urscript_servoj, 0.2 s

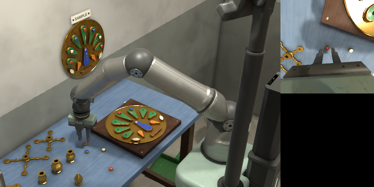R joints -37 51 -25 90 27 46 69, 582 202 40, 0 0 -100, -93 -38 0, 28. Torso joints 486. Camera -382 1093 1124, 50 -67 -55, -80 -60 0
servoj([-0.6544, 0.8863, -0.4390, 1.5657, 0.4779, 0.7971, 1.2041])
rq_move(191)
set_torso([0.486])

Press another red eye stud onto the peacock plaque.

servoj([-0.6525, 0.8890, -0.4367, 1.5661, 0.4793, 0.7929, 1.2013])
